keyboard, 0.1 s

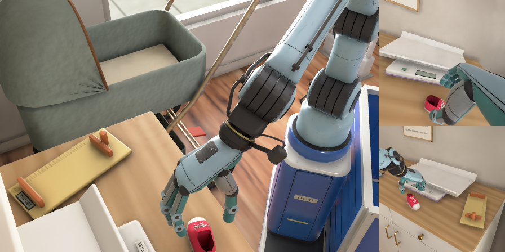R 31 656 403, 7 96 -26, -97 0 -25, 72, tips 18 11 148, 25 101 149, 4 101 149, -15 101 145, -32 104 130. Camera 761, 0 71 70, 100 0 0

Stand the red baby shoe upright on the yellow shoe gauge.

> d2 f10 x16 thumb 0 4 0 index 0 -3 0 middle -1 -3 0 ring 0 -4 0 little 0 -3 0
